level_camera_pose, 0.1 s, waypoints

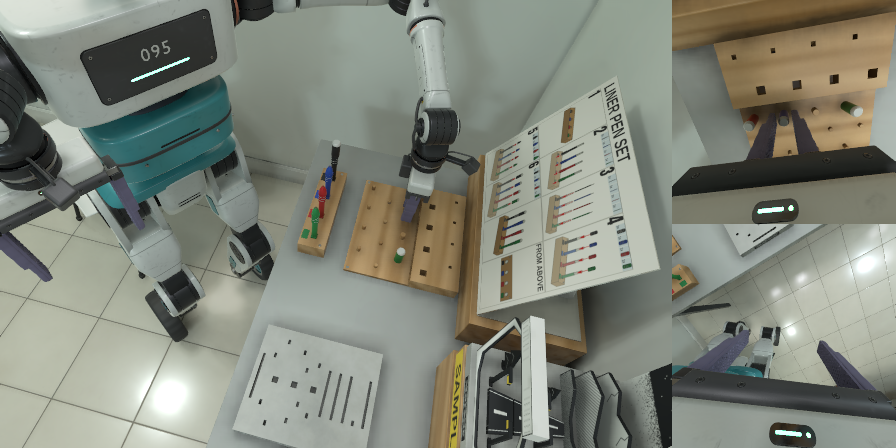R -318 555 319, 0 100 0, -75 0 -66, 128. L 224 781 570, 0 100 0, -24 0 -97, 29. Base. Camera 817, 6 83 56, 100 -7 0
R421639330500600500425500434128 L556695393500600500476500403029 B500500500

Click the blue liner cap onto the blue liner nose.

R420639330 L556697393500600500476500403029
